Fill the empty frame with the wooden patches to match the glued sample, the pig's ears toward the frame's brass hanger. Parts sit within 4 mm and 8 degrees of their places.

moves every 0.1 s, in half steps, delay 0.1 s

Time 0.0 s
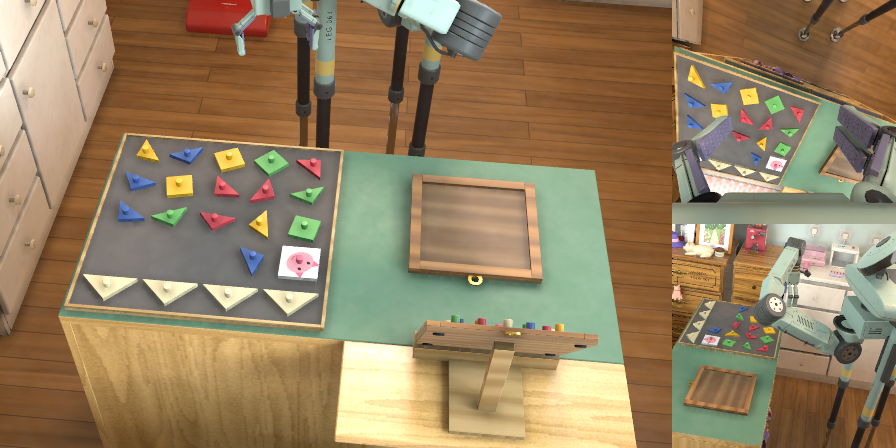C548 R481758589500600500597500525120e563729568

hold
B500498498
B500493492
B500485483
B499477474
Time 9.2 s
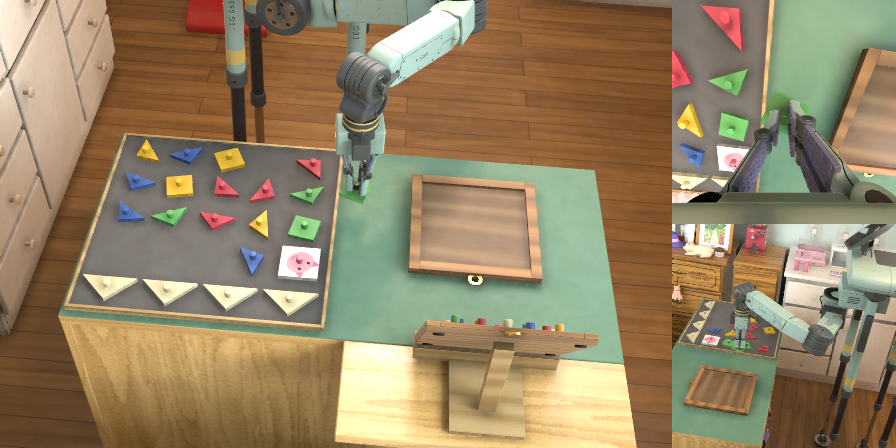C548 R522798540500600501600500508010e568752616

R603502423498472497500
R604500422498470497500
R599500426498472497500
R586506438499474498500
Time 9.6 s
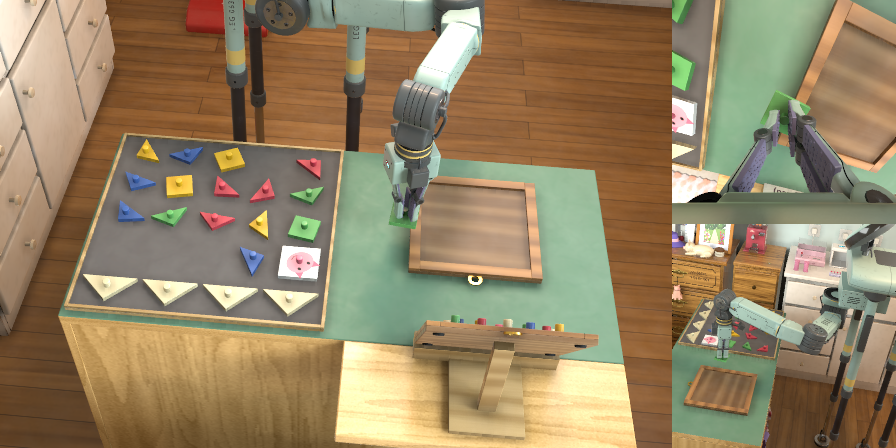C548 R543798525499600501596500529010e567752611

R564512453498478497500
R537516472498484497500
R516518484
R503518493
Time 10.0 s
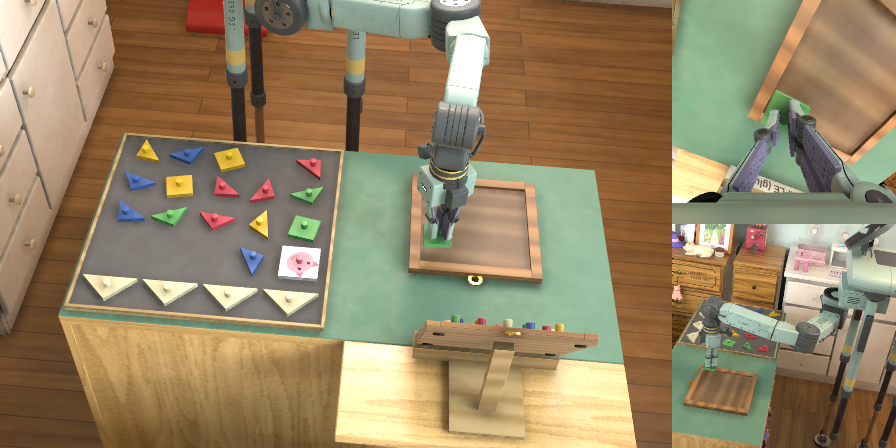C548 R555800516500600501591500542010e564753605

R500518497500500500500
hold
hold
hold
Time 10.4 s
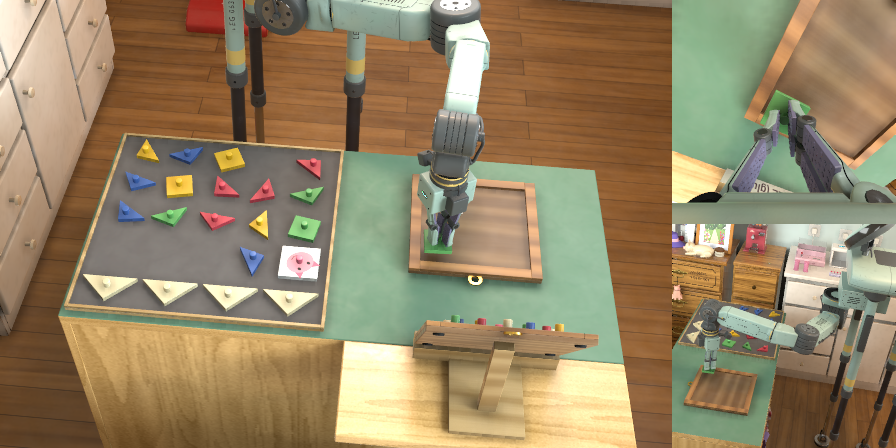C548 R555803516500600500591500542010e565755604

R500514503500506500500
R501528504500510500500
R500530503
R498522501
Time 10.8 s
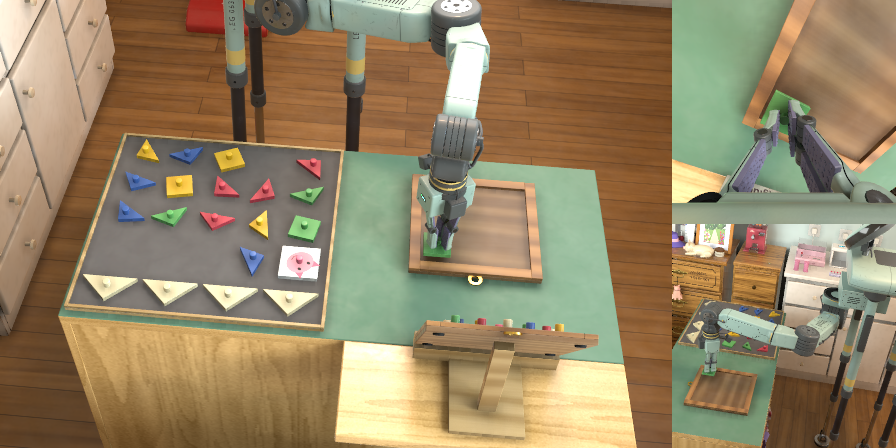C548 R555807516500600500593500538010e565756605

R496516498
R495510496
R494506495
R495502496
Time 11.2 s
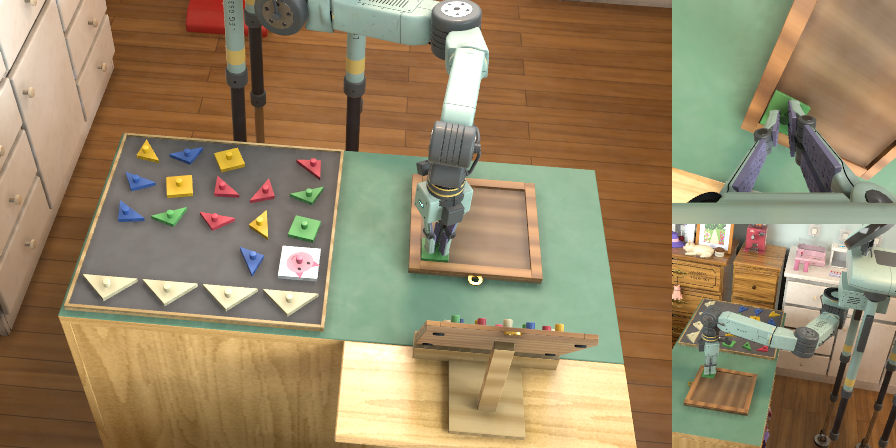C548 R555810516500600500593500538010e565758605

R498500497
hold
hold
R497500500498502501510
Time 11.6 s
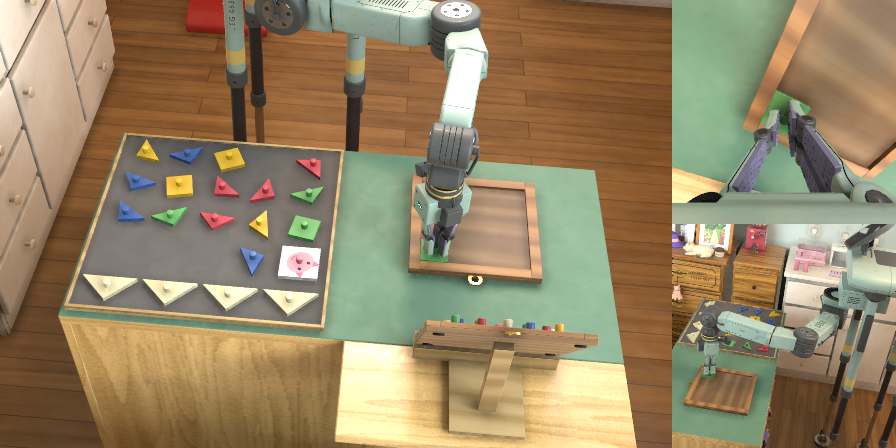C548 R554810515500600501593499538010e565758604

R497500500498502501509
hold
hold
hold
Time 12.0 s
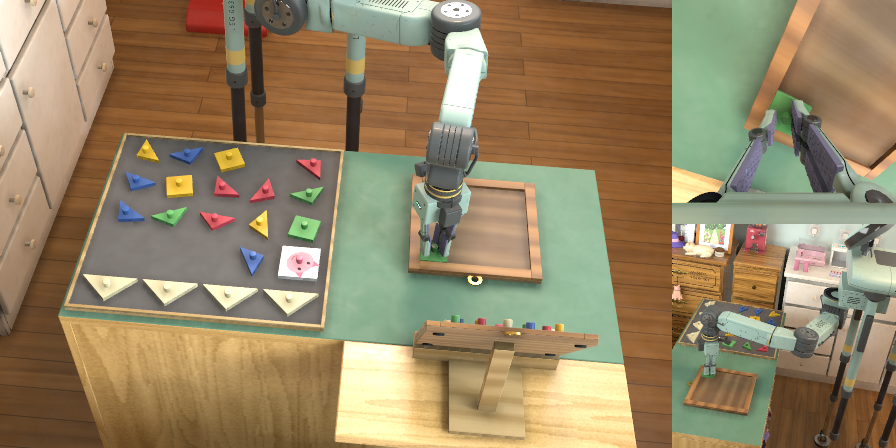C548 R554810515500600500593500537019e565758604

hold
hold
hold
R503500500
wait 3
R500474500
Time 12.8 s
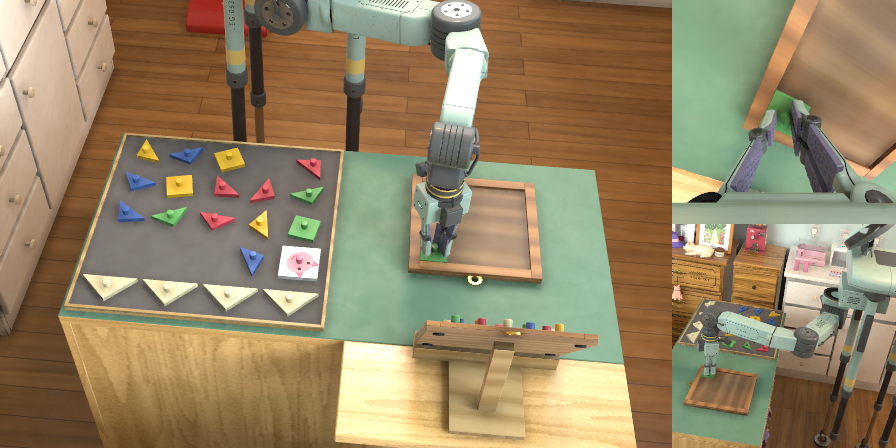C548 R554810515500600500593500537019e565758604

R496450501500500500505
R472450495500502500500
R443470491500506500500
R404484484500508500500
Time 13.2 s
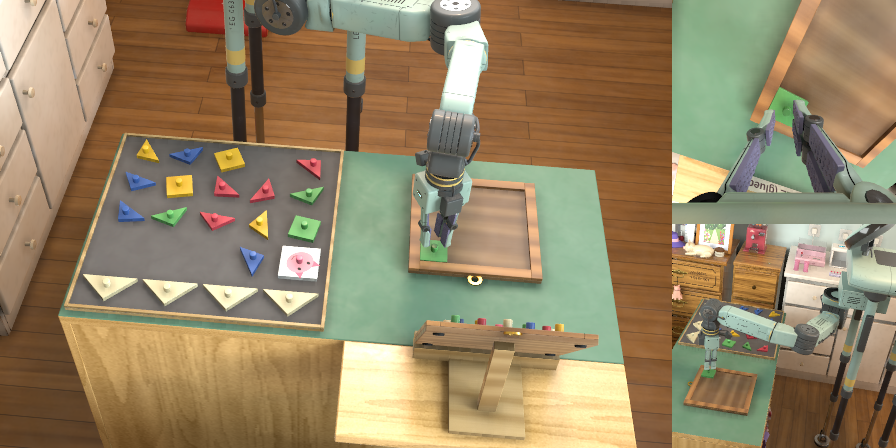C548 R552802515500600500593500537025e564754604

R376490479500510500500
R363496479500510500500
R366500479500510500500
R363500479500510500500
